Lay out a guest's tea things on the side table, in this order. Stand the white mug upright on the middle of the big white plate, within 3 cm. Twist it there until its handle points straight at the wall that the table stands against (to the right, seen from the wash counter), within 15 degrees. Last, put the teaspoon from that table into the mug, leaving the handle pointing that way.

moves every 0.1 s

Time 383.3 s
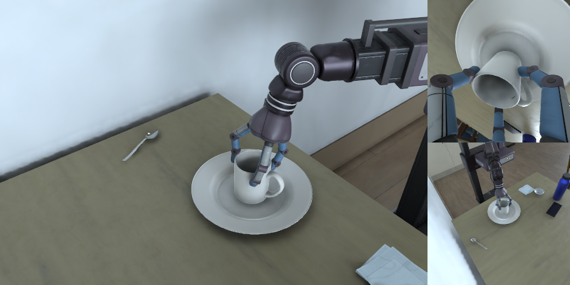C538 R523659423470595489581519444073t500455646i538523646m462522646e566601434

R500500499500510499500
R500500499500518500500
R501500498500525500500
R501500498500532500500
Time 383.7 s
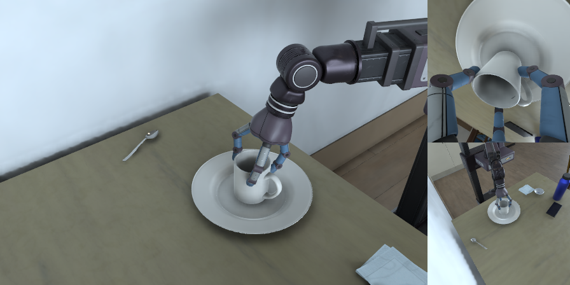C538 R523659423469595494570519431073t500455646i538523646m462522646e566601431

R501500498500537500500t500529492i460481483
R500500497500540500500
R499500497499542500500
R499501497499542500500
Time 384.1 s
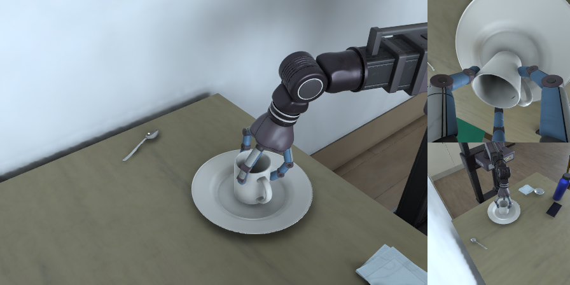C538 R523659423469595508533519408073t500455646i538523646m462522646e566601424

R499501498499542500500
R499500498500542500500
R499500498500543500500
R498500498499543500500
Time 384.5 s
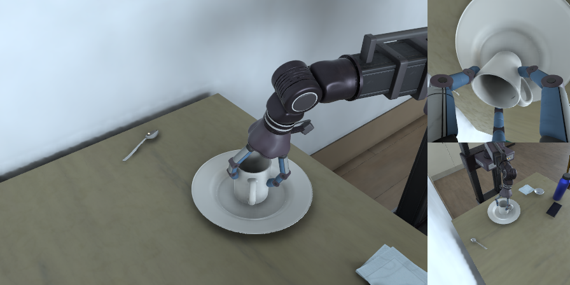C538 R523659423476595520491519402073t500455646i538523646m462522646e561601417

R498500498499542500500
R497500498499542500500
R497500498500542500500
R497500499500542500500
